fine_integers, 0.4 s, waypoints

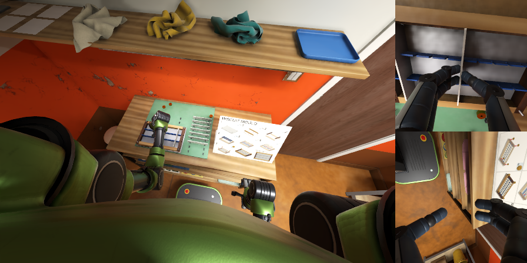R 186 -223 971, 38 0 -93, 93 -1 38, 45, tips 0 -32 130, 12 31 130, -12 30 130. L 473 357 877, -2 -3 -100, 1 100 -3, 0, tips 0 7 145, 12 -8 147, -12 -8 147. Base. Camera 94 12 1754, 45 8 -89, 18 -98 0
18643,-22263,97133,20140,20008,3925,4521,0,-3189,12970,1152,3062,13032,-1151,3023,13032,47278,35688,87746,-109,-31165,431,0,0,738,14485,1152,-775,14654,-1152,-770,14659,0,0,0

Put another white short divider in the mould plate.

18628,-22271,97134,20142,20008,3926,4517,0,-3187,12891,1152,3040,13022,-1152,3018,13021,47291,35694,87458,-108,-31179,426,181,0,994,14495,1152,-998,14660,-1152,-985,14654,-3,-8,-1
